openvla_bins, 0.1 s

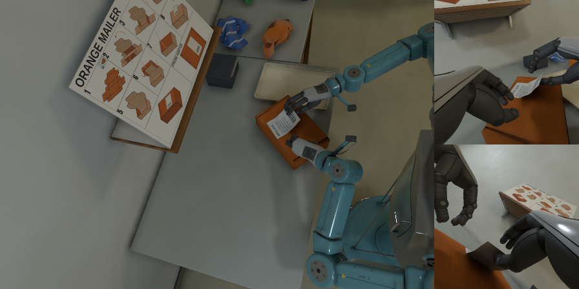R 260 -113 1102, -60 53 61, -75 -10 -65, 22, tips 15 28 124, 21 66 125, 4 65 125. L 281 -12 1068, 13 -22 97, 96 26 -7, 17, tips 15 -31 124, 21 -63 125, 4 -63 125. Base. Camera 1906, -18 -41 -89

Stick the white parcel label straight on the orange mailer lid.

130 128 129 126 123 125 60 128 128 128 128 128 128 128 128 128 133 126 136 128 128 128 45 128 128 128 128 128 128 128 128 128 128 128 128
